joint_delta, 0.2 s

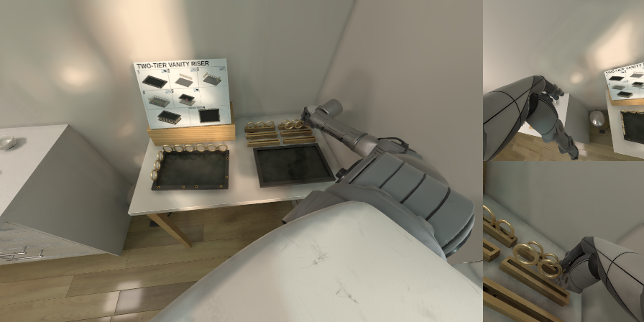R joints -2 60 -4 71 41 -34 30, 506 -802 966, 12 -8 -99, 84 -52 14, 1, tips 17 42 134, 26 60 136, 6 59 135, -11 54 131. L joints 126 50 -71 72 93 -98 51, 667 131 1705, 0 0 -100, -100 0 0, 104, tips 9 10 133, 25 -112 135, 6 -113 135, -11 -113 131. Torso joints 931. Base. Head -38 52. Camera 115 -49 1622, 48 -37 -79, -61 -79 0

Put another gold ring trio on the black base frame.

R466542523579526463510499t501516494i498490496m501495498r500500500
